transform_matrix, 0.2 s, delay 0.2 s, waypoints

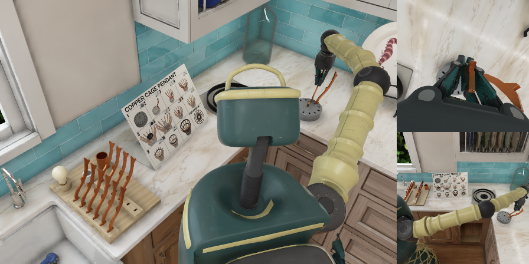R 885 -715 140, 3 -4 -100, -75 -67 0, 5. Base. Camera -445 257 1143, 72 -19 -66, -24 -97 1
matrix: 0.666 -0.746 0.031 0.885 -0.745 -0.666 -0.038 -0.715 0.049 0.002 -0.999 0.140; gripper: 0.005
base: 0.000 0.000 0.000

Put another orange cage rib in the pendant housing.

matrix: 0.666 -0.746 0.031 0.885 -0.745 -0.666 -0.038 -0.715 0.049 0.002 -0.999 0.139; gripper: 0.033
